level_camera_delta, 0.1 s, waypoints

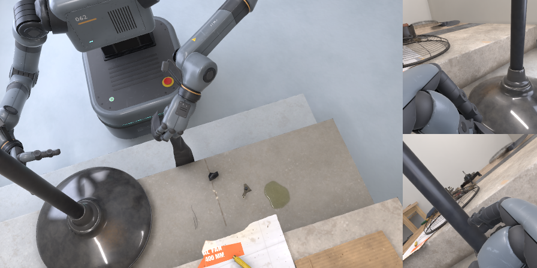R -570 1081 419, 98 18 -8, -7 -9 -99, 96, tips 17 -13 122, 29 106 124, 6 107 125, -18 107 121. L -247 1066 516, -55 83 -10, 13 20 97, 0, tips 16 -39 124, 24 -50 125, 6 -48 124, -14 -43 56. Camera 1302, -11 90 42, 99 12 0

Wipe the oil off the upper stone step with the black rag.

R500499500 L536519509500498498500t506468485i499519492m500514491r500500500
